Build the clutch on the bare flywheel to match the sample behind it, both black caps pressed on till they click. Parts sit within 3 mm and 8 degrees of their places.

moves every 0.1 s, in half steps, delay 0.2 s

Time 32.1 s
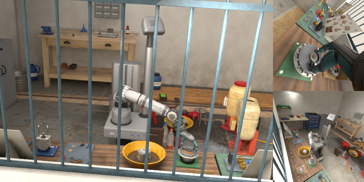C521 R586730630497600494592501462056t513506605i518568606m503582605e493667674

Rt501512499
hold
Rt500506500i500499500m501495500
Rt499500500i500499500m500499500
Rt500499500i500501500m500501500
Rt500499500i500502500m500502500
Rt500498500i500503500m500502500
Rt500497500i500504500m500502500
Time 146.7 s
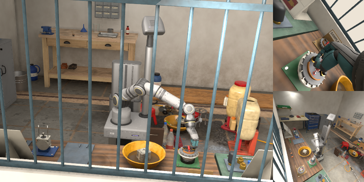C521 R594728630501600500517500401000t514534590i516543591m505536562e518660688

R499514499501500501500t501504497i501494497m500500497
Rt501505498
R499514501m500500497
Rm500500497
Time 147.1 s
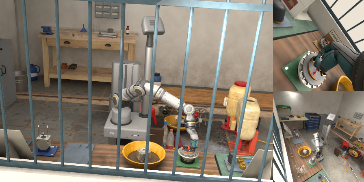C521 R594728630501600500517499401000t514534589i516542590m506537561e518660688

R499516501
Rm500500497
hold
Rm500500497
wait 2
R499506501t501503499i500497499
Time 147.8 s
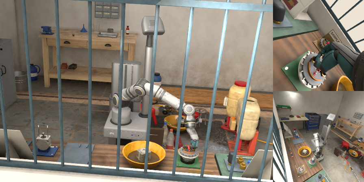C521 R594728630501600500517499401000t514534589i516542590m506537554e518660688

R499496501t500495502i499507501m500500502
R499482501t500486503i498517502m500500506
R496464501499500499500t499482502i497520502m500500505
R484442506493500493500t499485500m500500505
R473428515486500485500i499507500m499500504
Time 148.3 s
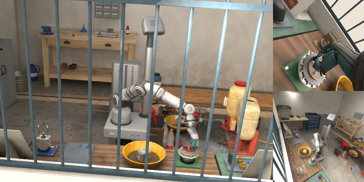C521 R594726630500600500517500401012t514522592i514557592m506536559e518659688

R460420521480500478500t500497499
R450424525475500474500
R448434526475500474500
R452446525478502477500
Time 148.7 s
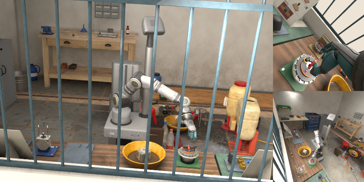C521 R590714633510599491516489402023t513515590i513563592m505536562e512651694

R464460520484502482500
R474474513489500488500
R486486505495500494500
R493494501497500497500
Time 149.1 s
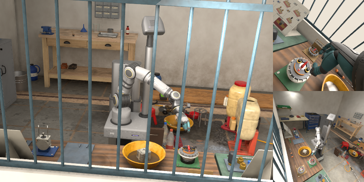C521 R583705637524594478513474404023t514515590i513564592m505536562e502639708

hold
hold
hold
hold
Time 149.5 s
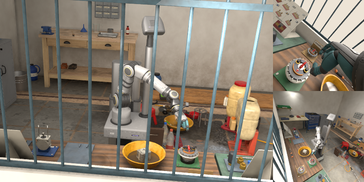C521 R582704637525594477513473405023t514515590i513564592m505536562e501639709

hold
hold
hold
hold
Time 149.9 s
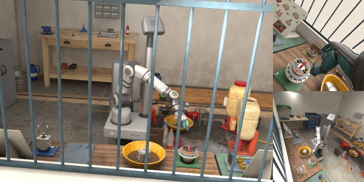C521 R582704637525594477513473405023t514515590i513564592m505536562e501639709

hold
hold
hold
hold
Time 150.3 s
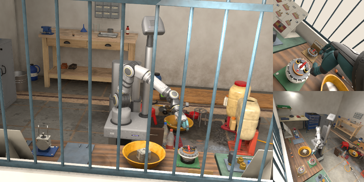C521 R582704637525594477513473405023t514515590i513564592m505536562e501639709

done
